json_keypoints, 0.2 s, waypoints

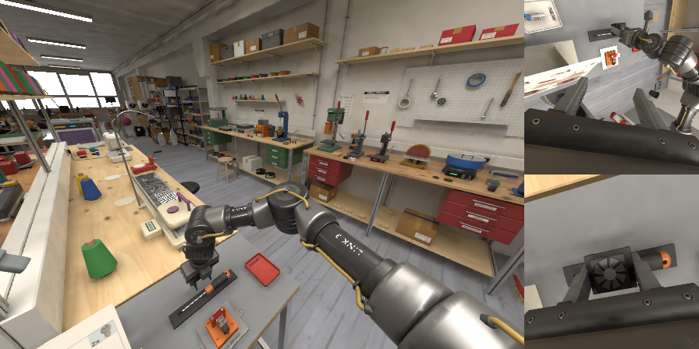R 610 18 92, 31 13 -94, 39 -92 1, 55. L 429 264 431, 20 -55 -81, 0 -83 56, 70. Base. Camera 137 -34 672, 85 -33 -40, -36 -93 0
{"right": {"points": [572.2, 2.9, 205.2, 594.9, 52.7, 91.9, 624.2, -16.6, 92.3]}, "left": {"points": [405.1, 329.8, 528.7, 429.5, 226.8, 456.5, 429.4, 301.4, 406.1]}, "base": [0.0, 0.0, 0.000]}

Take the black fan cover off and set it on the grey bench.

{"right": {"points": [621.4, 18.6, 202.5, 647.0, 64.3, 89.7, 672.6, 3.6, 90.1]}, "left": {"points": [405.1, 330.0, 528.7, 429.3, 226.9, 456.5, 429.3, 301.4, 406.1]}}
